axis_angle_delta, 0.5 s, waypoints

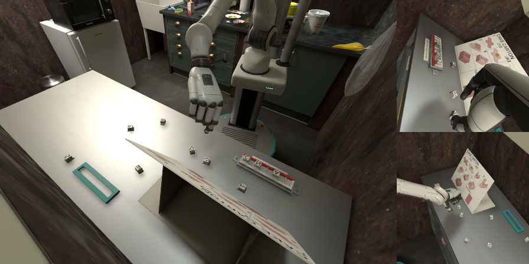R 676 -111 114, 18 -12 -98, 76 65 6, 25, tips 21 34 177, 22 99 178, 9 62 105, -14 57 94, -31 55 84. Base. Camera 1152 39 585, -65 -24 -72, -34 94 1

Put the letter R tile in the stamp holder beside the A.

position: -4.8 -18.8 -2.7; rotation: 0.04 0.07 -1.00 20.9; gripper: 2.4; thumb: 0.0 0.0 0.0; index: 0.0 0.0 0.0; middle: 0.0 0.0 0.1; ring: 0.0 0.0 0.0; little: 0.0 0.0 0.0
base: 0.0 0.0 0.0
